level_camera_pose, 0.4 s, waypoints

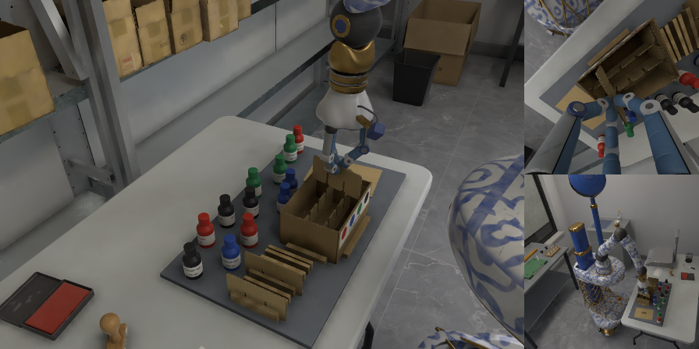R 123 455 655, -3 100 -1, -99 -2 15, 0, tips 0 -4 145, 9 5 145, -7 4 144. Base. Camera 1147, -1 59 81, 100 3 0
R531614414497600499401498515000t500500500i500500500m500500500 B500500500

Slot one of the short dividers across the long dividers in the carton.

R531618414498600498400498494000t500510494i488492492m510494493 B501500500
